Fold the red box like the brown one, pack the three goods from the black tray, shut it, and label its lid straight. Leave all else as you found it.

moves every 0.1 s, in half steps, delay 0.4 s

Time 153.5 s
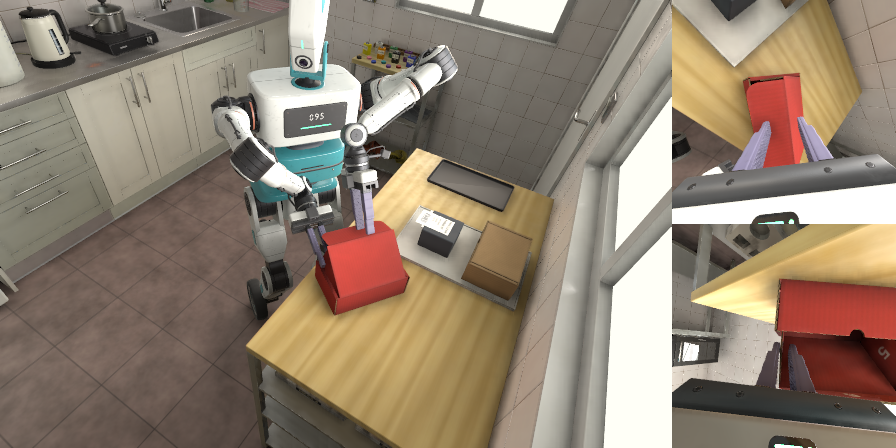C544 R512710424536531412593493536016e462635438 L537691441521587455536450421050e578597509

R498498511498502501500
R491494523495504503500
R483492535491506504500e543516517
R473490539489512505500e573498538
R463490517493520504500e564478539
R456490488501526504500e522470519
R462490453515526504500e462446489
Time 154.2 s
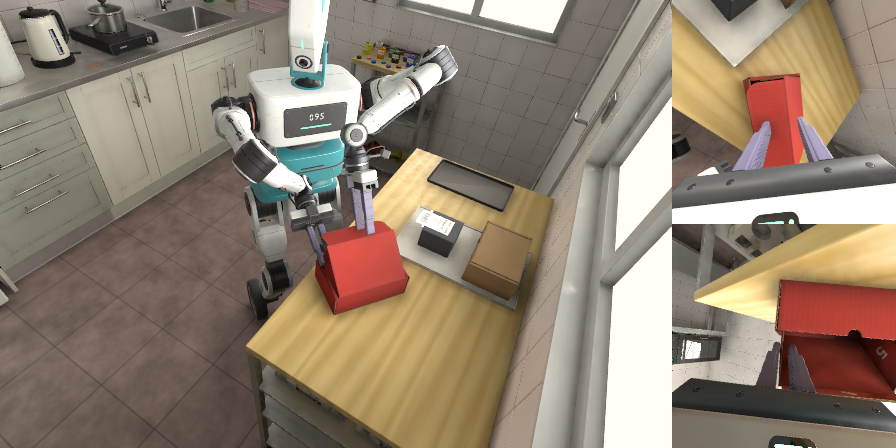C544 R511709426535530411594495535016e464636439 L537691441521587455536450421050e578597509

R476490427530518506540
R492492419542506508540e360418466
R503494421550496510540e338438473
R510500431555488511540e338464483
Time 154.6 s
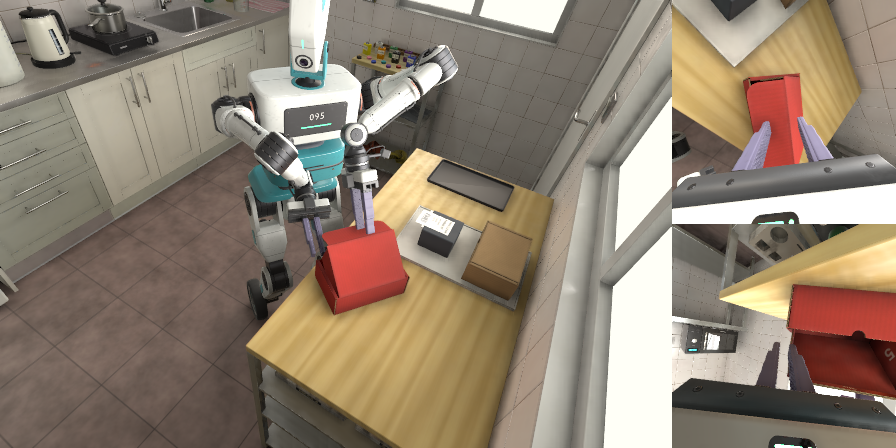C544 R504707430522527406597500522016e475633445 L537691441521587454536450421050e578597509

R516506444558480512533e358502488
R519510449558476512500e399522492
R522512447557478513500e456518495
R531512449549482513500
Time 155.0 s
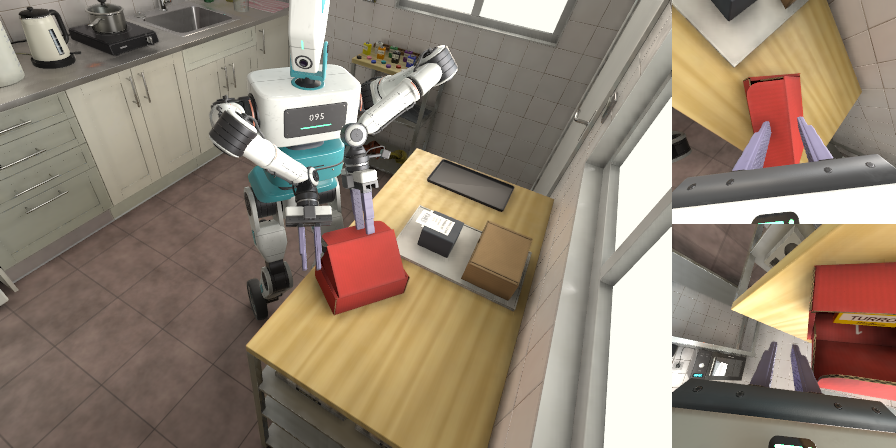C544 R501705413512554417599502515037e447617439 L537691441521587455536450421050e578597509

R537512454543486515500
R538514460539490515500
R547518474534492511500
R554520484528494510500
